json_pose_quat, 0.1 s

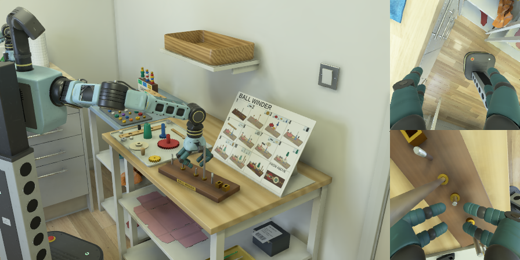R 189 -693 853, 0 0 -100, -69 72 0, 25, tips 19 -21 109, 19 20 109, -19 20 109, -19 -20 109. L 302 369 1047, 0 0 -100, 0 -100 0, 112, tips 19 66 131, 19 -66 131, -19 -66 131, -19 66 131. Base. Camera -1064 -1344 1620, 81 42 -40, 46 -89 0
{"right": {"position": [0.189, -0.693, 0.853], "rotation": [0.000, 0.373, -0.928, 0.001], "gripper": 0.025, "thumb": [0.019, -0.021, 0.109], "index": [0.019, 0.020, 0.109], "middle": [-0.019, 0.020, 0.109], "ring": [-0.019, -0.020, 0.109]}, "left": {"position": [0.302, 0.369, 1.047], "rotation": [0.001, -1.000, 0.000, 0.000], "gripper": 0.112, "thumb": [0.019, 0.066, 0.131], "index": [0.019, -0.066, 0.131], "middle": [-0.019, -0.066, 0.131], "ring": [-0.019, 0.066, 0.131]}, "base": [0.000, 0.000, 0.000]}

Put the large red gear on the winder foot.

{"right": {"position": [0.189, -0.693, 0.874], "rotation": [0.000, 0.373, -0.928, 0.000], "thumb": [0.019, -0.022, 0.109], "index": [0.019, 0.021, 0.109]}}
